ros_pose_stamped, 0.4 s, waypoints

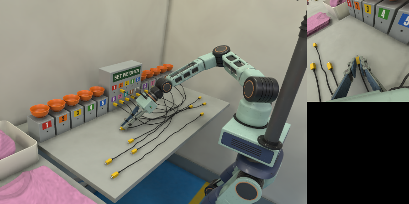R 563 202 848, 31 64 -71, 90 -44 -1, 13. Camera -142 1078 1518, 49 -76 -42, -81 -58 11
pose: {position: {x: 0.5634, y: 0.2022, z: 0.8480}, orientation: {x: -0.785, y: -0.487, z: -0.324, w: 0.205}}
gripper: {position: 0.0127}

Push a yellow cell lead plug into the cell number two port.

pose: {position: {x: 0.5817, y: 0.2106, z: 0.8896}, orientation: {x: -0.807, y: -0.451, z: -0.332, w: 0.190}}
gripper: {position: 0.0000}
